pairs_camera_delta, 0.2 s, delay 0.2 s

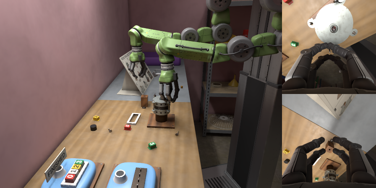R -18 -118 1339, 4 93 37, 92 -18 34, 20, tips 18 -18 146, 18 18 147, -18 18 146, -18 -18 146. L 141 26 1038, 11 95 30, 68 -29 67, 0, tips 19 3 145, 18 -9 146, -18 -4 146, -18 6 145. Base. Camera 563, -4 -93 -37

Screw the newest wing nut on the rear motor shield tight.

R: position x=+0 y=+0 z=+0 grip=+1 thumb thumb_x=+0 thumb_y=+0 thumb_z=+0 index index_x=+0 index_y=+0 index_z=+0 middle middle_x=+0 middle_y=+0 middle_z=+0 ring ring_x=+0 ring_y=+0 ring_z=+0 | L: position x=-1 y=-1 z=-1 rotation rx=-0.1 ry=+1.1 rz=+0.9 grip=+4 thumb thumb_x=+0 thumb_y=+6 thumb_z=+0 index index_x=+0 index_y=-5 index_z=+0 middle middle_x=+0 middle_y=-6 middle_z=+0 ring ring_x=+0 ring_y=+5 ring_z=+0 | base forward=+0 left=+0 turn_left=+0.0
